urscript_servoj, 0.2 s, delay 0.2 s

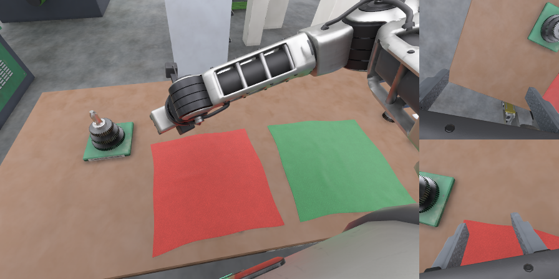R joints 87 29 -106 113 -138 65 -97, 482 -44 951, 58 16 -80, 27 -96 0, 61. L joints -34 127 38 93 120 -87 24, 438 352 1152, 0 0 -100, 0 -100 0, 110. Torso joints 466. Base. Head -19 52. Camera 111 -24 1332, 58 -20 -79, -32 -95 0
servoj([1.5108, 0.5138, -1.8563, 1.9673, -2.4140, 1.1416, -1.6947]) # right
rq_move(113) # right
servoj([-0.5880, 2.2109, 0.6577, 1.6229, 2.0915, -1.5122, 0.4190]) # left
rq_move(0) # left
set_torso([0.466])
set_base([0.000, 0.000, 0.0000])
set_head([-0.3303, 0.9092])

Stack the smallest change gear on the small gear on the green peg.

servoj([1.5097, 0.8926, -1.9062, 2.1938, -2.5089, 1.1636, -1.6425]) # right
rq_move(106) # right
servoj([-0.5873, 2.2113, 0.6575, 1.6239, 2.0908, -1.5123, 0.4201]) # left
set_base([0.000, 0.000, 0.0001])
set_head([-0.3290, 0.9083])
